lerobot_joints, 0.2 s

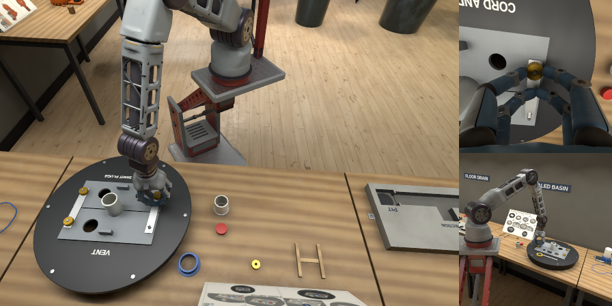R joints 57 52 104 1 23 -121, 475 -460 91, 1 0 -100, 45 89 0, 21, tips 18 -20 146, 18 18 147, -18 7 142, -18 -6 142. Torso joints 564. Base. Camera 968 -509 836, -55 36 -75, 52 85 3
{"j1.pos": 57.4, "j2.pos": 52.3, "j3.pos": 104.4, "j4.pos": 0.5, "j5.pos": 23.0, "j6.pos": -121.1, "grip.pos": 17, "thumb_x.pos": 17.9, "thumb_y.pos": -19.5, "thumb_z.pos": 146.3, "index_x.pos": 18.4, "index_y.pos": 17.9, "index_z.pos": 146.7, "middle_x.pos": -18.4, "middle_y.pos": 7.0, "middle_z.pos": 142.4, "ring_x.pos": -18.4, "ring_y.pos": -5.8, "ring_z.pos": 142.2, "t1.pos": 563.8, "forward.pos": 0.0, "left.pos": 0.0, "turn_left.pos": 0.0}

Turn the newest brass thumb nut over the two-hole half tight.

{"j1.pos": 58.4, "j2.pos": 52.6, "j3.pos": 103.7, "j4.pos": 0.6, "j5.pos": 23.9, "j6.pos": -90.8, "grip.pos": 5, "thumb_x.pos": 18.1, "thumb_y.pos": -7.6, "thumb_z.pos": 142.2, "index_x.pos": 18.4, "index_y.pos": 0.4, "index_z.pos": 140.4, "middle_x.pos": -18.4, "middle_y.pos": 3.2, "middle_z.pos": 140.9, "ring_x.pos": -18.4, "ring_y.pos": -3.2, "ring_z.pos": 140.3, "t1.pos": 563.8, "forward.pos": 0.0, "left.pos": 0.0, "turn_left.pos": 0.0}
